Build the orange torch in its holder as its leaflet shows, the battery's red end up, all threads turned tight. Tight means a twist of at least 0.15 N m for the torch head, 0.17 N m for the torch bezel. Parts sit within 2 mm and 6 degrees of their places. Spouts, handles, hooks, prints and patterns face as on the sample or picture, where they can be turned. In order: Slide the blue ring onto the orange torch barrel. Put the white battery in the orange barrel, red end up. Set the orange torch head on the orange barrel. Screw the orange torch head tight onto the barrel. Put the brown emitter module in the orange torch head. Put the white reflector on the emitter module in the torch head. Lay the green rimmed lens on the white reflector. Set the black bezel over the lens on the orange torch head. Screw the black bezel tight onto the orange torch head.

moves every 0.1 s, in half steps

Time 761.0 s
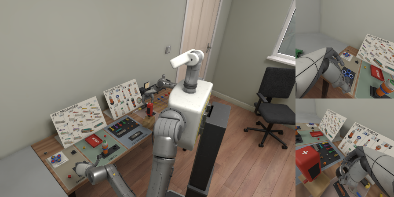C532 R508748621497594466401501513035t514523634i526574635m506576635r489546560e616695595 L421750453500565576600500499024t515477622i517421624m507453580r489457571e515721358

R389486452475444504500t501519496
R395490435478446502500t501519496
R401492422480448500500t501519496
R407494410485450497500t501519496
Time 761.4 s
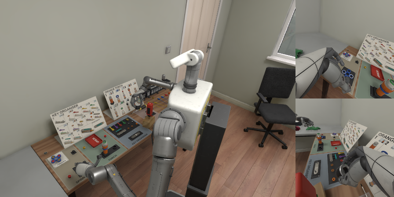C532 R487747607513587453404500474035t514523634i526574635m506576635r489546560e587697602 L421750453500565576600500499024t515477622i517421624m507453580r489457571e515721358

R414496403489450496500t501519496
R421494396493450498500t501519496
R428494392497452500500t501519496
R437494387501454502500t501519496
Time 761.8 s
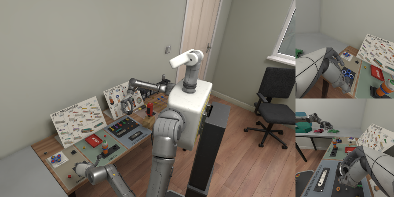C532 R473746587529585456417500444035t514523634i526574635m506576635r489546560e560699599 L421750453500565576600500499024t515477622i517421624m507453580r489457571e515721357

R443494382507454505500t501519496
R449494380509454508500t501519496
R453492379509456511500t501519496
R456492379510456515500t500519496
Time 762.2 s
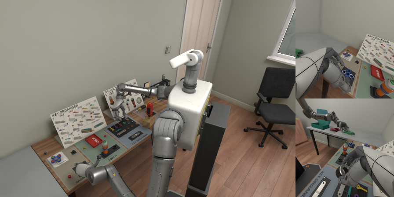C532 R460746560537589475444500417035t514523634i526574635m506576635r489546560e542701591 L421750452500565576600500499024t515477622i517421624m507453580r489457571e515721357

R459492380510458520500t500519496
R461490378512458521500t500519496
R460488381510460523500t500519496
R457488381507460525500t500519496
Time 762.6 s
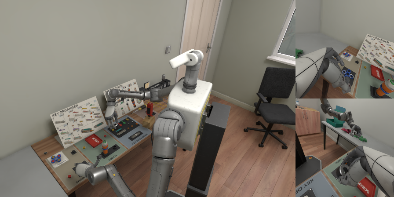C532 R451744535528596493472501404035t514523634i526574635m506576635r489546560e528702581 L421750452500565576600500499024t515477622i517421624m507453580r489457571e515721357

R457488384504460528500t500519496
R460490394504462528500t500519496
R464492406503466526500t500519496
R471496424500470526500t500519496
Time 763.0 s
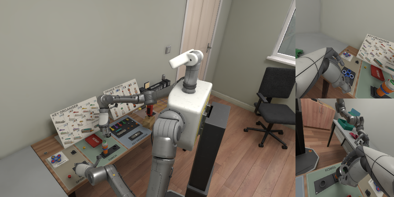C532 R441743513510599501499501400035t514523634i526574635m506576635r489546560e515700569 L421750452500565576600500499024t515477622i517421624m507453580r489457571e515721357

R477502442499474521500t500519496
R487506464498480517500t500519496
R496508482497486512500t500519496
R501506494498492507500t500519496
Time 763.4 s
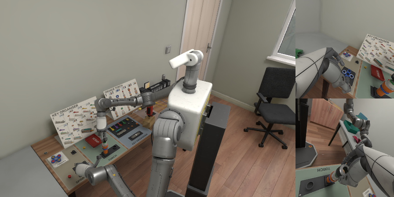C532 R437745506499600500513500401035t514523634i526574635m506576635r489546560e511700564 L421750452500565576600500499024t515477622i517421624m507453580r489457571e515721357

Rt500519496
Rt500519496
Rt500519496
Rt500519496
Rt500519496m501490497
Rt500519495
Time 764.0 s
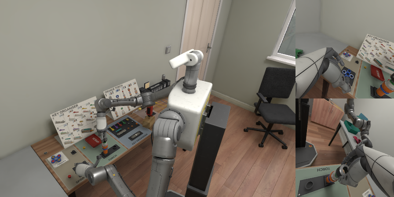C532 R437745506499600500513500401035t514523634i526574635m507576635r489546560e511701563 L421750452500565576600500499024t515477622i517421624m507453580r489457571e515721357

Rt499519495m500490497
Rt499519496
Rt499519496
R504498502t499519496
R505498503t500519496
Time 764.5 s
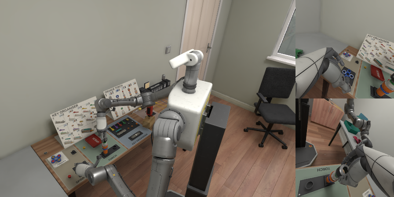C532 R437745506499600500513500401035t514523634i526574635m507576635r489546560e511701564 L421750452500565576600500499024t515477622i517421624m507453580r489457571e515721357

Rt500519496
Rt500519496
Rt500519496
Rt500519496
R503500500t500519496
R503504500t500519496
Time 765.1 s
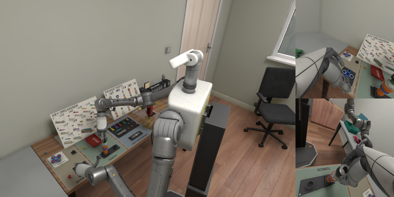C532 R438745506499600500513500401035t514523634i526574635m507576635r489546560e512701564 L421750452500565576600500499024t515477622i517421624m507453580r489457571e515721357

R504506499t500519496
R504508499t500519496
R503508500t499519496
R504508502t499519496
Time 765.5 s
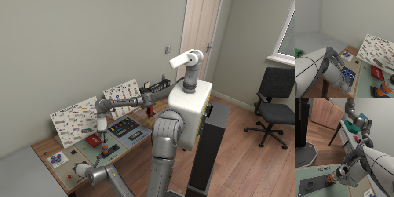C532 R438747506499600500513500401035t514523634i526574635m507576635r489546560e512701563 L421750452500565576600500499024t515477622i517421624m507453580r489457571e515721357

R504508502t499519496
R503510500t500519496
R503508500t499519496
R503508500t499519496
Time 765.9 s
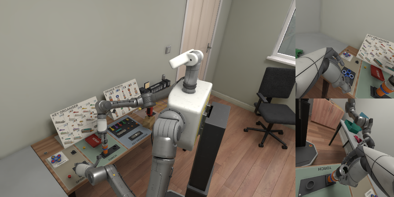C532 R438749506499600500513500401035t514523634i526574635m507576635r489546560e512702563 L421750452500565576600500499024t515477622i517421624m507453580r489457571e515721357

R503508500t499519496
R503508500t499519496
R503508500t499519496
R501508502t499519496
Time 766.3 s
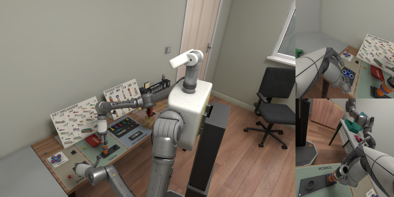C532 R438751506499600500513500401035t514523634i526574635m507576635r489546560e513703562 L421750452500565576600500499024t515477622i517421624m507453580r489457571e515721357

R501508502t499519496
R503508500t499519496
R503508500t499519496
R503508500t499519496
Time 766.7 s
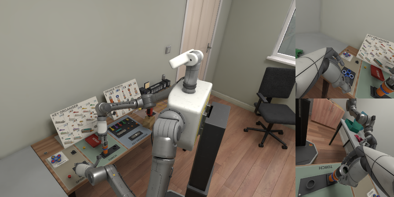C532 R438754506499600500513500401035t514523634i526574635m507576635r489546560e513703562 L421750452500565576600500499024t515477622i517421624m507453580r489457571e515721357

R503508500t499519496
R504510502t499519496
R504506502t499519496
Rt499519496
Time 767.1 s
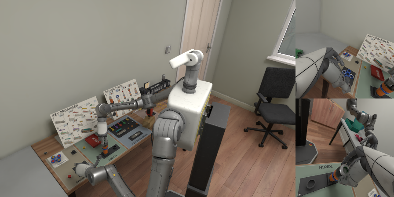C532 R438755506499600500513500401035t514523634i526574635m507576635r489546560e513704561 L421750452500565576600500499024t515477622i517421624m507453580r489457571e515721357

Rt499519495
Rt499519495
R503502500t499519496
R503502500500514500500t499519496
R503502500501540502500t499519496
R503504500501570502500t499520496
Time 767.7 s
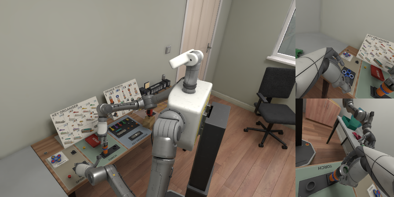C532 R438755506499600500500500400035t514523634i526573635m507576635r489546560e516706562 L421750452501565576600500499024t515477622i517421624m507453580r489457571e515721357

R503504500500596500500t499520496
R503504500500610500500t499520496e586578471
R500504500498614501500t499519495
R501504502501616502500t499519495e562558449
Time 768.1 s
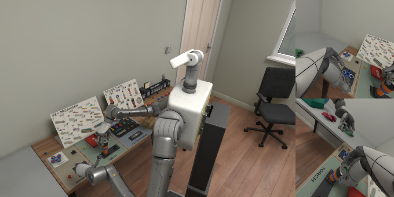C532 R437755506500600501432500426035t514523634i526573635m507576635r489546560e532721557 L421750452500565576600500499024t515477622i517421624m507453580r489457571e515721357

R501504502501616502500t499519495e535528473
R501504502501606502500t499519496e509508488
R501504502501586502500t499519496e488498494
R501502502501560502500t500510498i499496499m500495498e483494495
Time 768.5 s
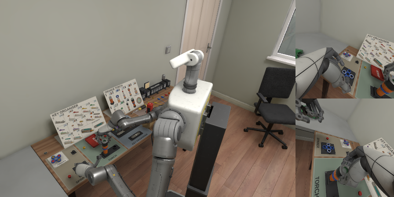C532 R437756506500600501400500492035t514523634i526573635m507576635r489546560e535724553 L421750452500565576600500499024t515477622i517421624m507453580r489457571e515721358

R503502500501532502500t500500499i500500501m500499500
Rt500499500i500501500m500501500
R504502502
Rt500500501i500501499m500501500
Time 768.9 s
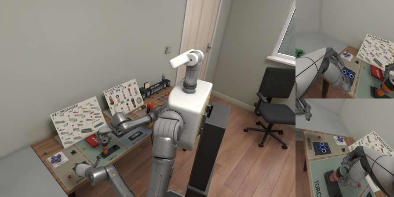C532 R437756506500600501400500506039t514521634i526575635m507577635r489546560e534724552 L421750452500565576600500499024t515477622i517421624m507453580r489457571e515721358

Ri500501500m500501500
Rt499496500i500506500m500505500r500500501
Rt499495499i500511500m500507500r500498505
Rt499496500i500508500r500497507
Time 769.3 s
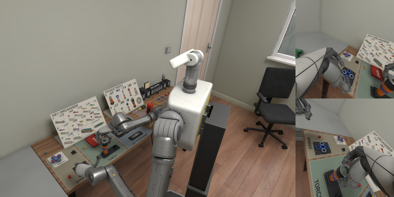C532 R437756506500600502400500506050t513517634i526584635m507583635r489545564e534724552 L421750452500565576600500499024t515477622i517421624m507453580r489457571e515721358

Rt500499500r500498507
R504498502497478500500r500500505
R507496505497450500500t500501500r500500504
R505496506497420500500e482446593
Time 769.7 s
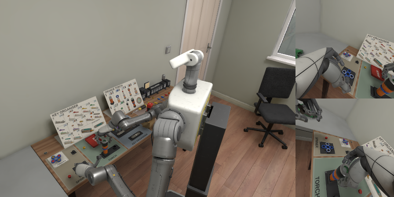C532 R437756506500600501402500482052t513517634i526585635m507585635r489543571e534722558 L421750452500565576600500499024t515477622i517421624m507453580r489457571e515721358

R504496505497398500500
R502496503497388500500
R502496503497384500500
R501494502497384500500e413388535
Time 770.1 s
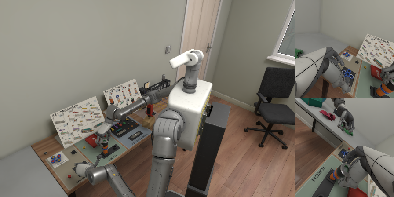C532 R438757507500600502446501416052t513517634i526585635m507585635r489543571e523702577 L421750452500565576600500499024t515477622i517421624m507453580r489457571e515721357

R500494503496386498500
R502494499496384498500
R502492499497384500500
R502492499499382498500
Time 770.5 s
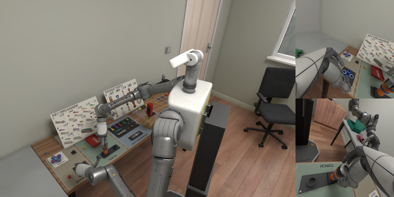C532 R437756507499600500527501404052t513517634i526585635m507585635r489543571e505687571 L421750452500565576600500499024t515477622i517421624m507453580r489457571e515721357

R502494499500384497500
R503494498500400497500
R504494499500422497500t500501500i499499500m500499500
R504494502502454499500t501505500i499495500m500496500
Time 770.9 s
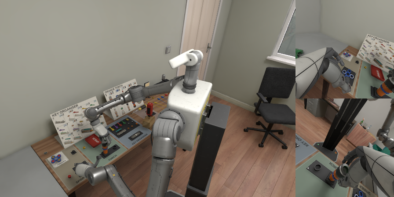C532 R437756506500600499578499437051t513517634i526585635m507585635r489543571e492680550 L421750452500565576600500499024t515477622i517421624m507453580r489457571e515721357

R504496502i500495500m500495500
R506498501500520500500t501505500i500495500m500495500
R504498499500550500500t501504500i500496500m500495500
R504500502500578500500t500499500i500496500m500495500e539520576
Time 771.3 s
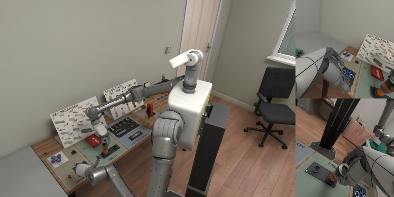C532 R437756506500600500567500425039t514522634i525578635m507578635r489543571e493681553 L421750452500565576600500499024t515477622i517421624m507453580r489457571e515721358

R504498502500598500500i500496500m500495500
R504498502500608500500t500501500i500501500m500501500
R504498502498612501500t501508499i500499500m500498499r500500499
R503500500498614501500t501516497i499495499m500494498r500500497
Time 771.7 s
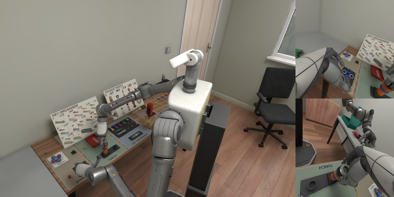C532 R437756507501600501494501400038t514523634i526577635m507578635r489543571e507687572 L421750452500565576600500499024t515477622i517421624m507453580r489457571e515720357

R504500499500612503500t501519496i499491498m500490497
R503498498498612504500t501517496m499489497r500500497
R503498498498612504500t501517496i499491498m499488496r500500497e583598486
R503498498498612504500t501517496r500500497
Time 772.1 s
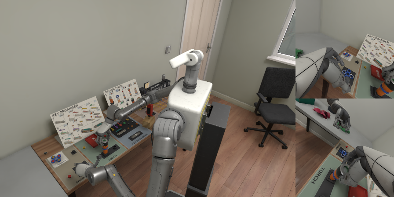C532 R437756506502600501431502428036t514524634i525576635m507577635r489543567e523701578 L421750452501565576600500499024t515477622i517421624m507453580r489457571e515720357

R503498498500612503500t501517496r500500497
R502498499500612503500t501518496m500489497r500501497
R500498500501612502500t501518496r500501497
R501496502502598503500t501518496r500501497
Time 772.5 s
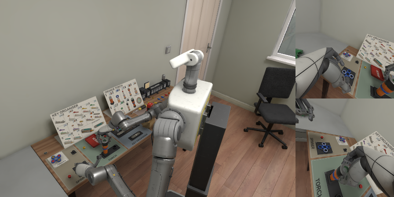C532 R437756506501600498401501510035t514524634i525575635m507577635r489544563e533721558 L421750452500565576600500499024t515477622i517421624m507453580r489457571e515721357

R503496500504578502500t500515497i499493499m500491498
R503498500503550500500t500506499i500497500m500496499r500500501
R501498502503524500500t500499500i500501500m500500499
Rm500501500
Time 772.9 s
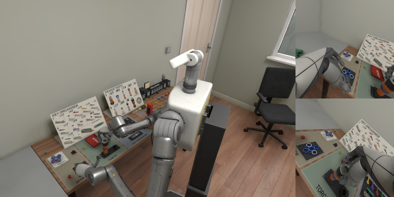C532 R437756506501600500408501540038t514522634i526576635m507578635r489544563e533725544 L421750452500565576600500499024t515477622i517421624m507453580r489457571e515721358

hold
Rt500500499i500501500m500501500
Rt500498500i500503500m500502500
Rt499494500i500507500m500506500r500499502
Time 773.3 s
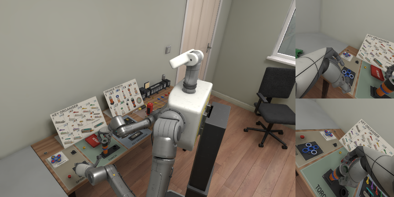C532 R437756506501600500408500540041t514521634i526578635m507579636r489544563e532725544 L421750452500565576600500499024t515477622i517421624m507453580r489457571e515721358

Rr500499505
Rt499497500i500504500r500499506
R503498500498498501500r500500505
R503496500498478501500r500500503e500492533
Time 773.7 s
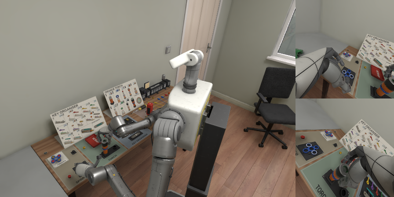C532 R437756506500600499407500538051t513517634i526584635m507585636r489543570e533725544 L421750452500565576600500499024t515477622i517421624m507453580r489457571e515721358

R503496500501452502500r500500502
R502496503500426500500
R504498502498406501500
R504496502498396501500e481430612
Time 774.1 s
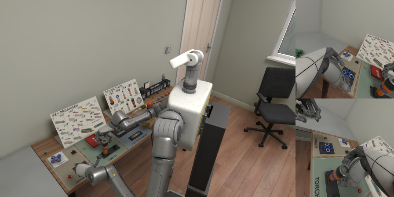C532 R437756506500600501402500481051t513517634i526584635m507585636r489543571e533720560 L421750452500565576600500499024t515477622i517421624m507453580r489457571e515721357

R504496502497394500500
R504496502497394500500
R504496502497396500500
R502496503499396498500e420388534
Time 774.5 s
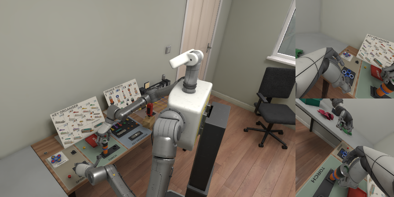C532 R438756506499600502443501418051t513517634i526584635m507585636r489543571e522699579 L421750452500565576600500499024t515477622i517421624m507453580r489457571e515721357

R501496504499396498500
R500494503498396497500
R502492499498394497500
R502492496497394500500
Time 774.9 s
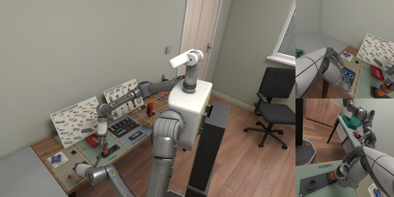C532 R437756507499600501515501401051t513517634i526584635m507585636r489543571e506684574 L421750452500565576600500499024t515477622i517421624m507453580r489457571e515721357

R503494498499394498500
R504496499500394497500
R504496499500396497500
R504496499502410499500
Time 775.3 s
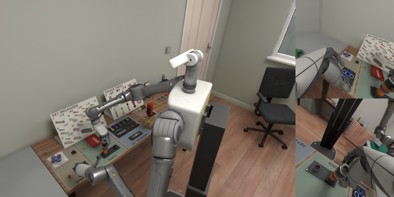C532 R437756506499600499579500438051t513517634i526584635m507585636r489543571e492679553 L421750452500565576600500499024t515477622i517421624m507453580r489457571e515721357

R504496499502430499500t500502500i500499500m500498499
R504496502502460499500t501505500i500495500m500494499
R504496502503490500500
R504498502503524500500t501504500i500495500m500496500
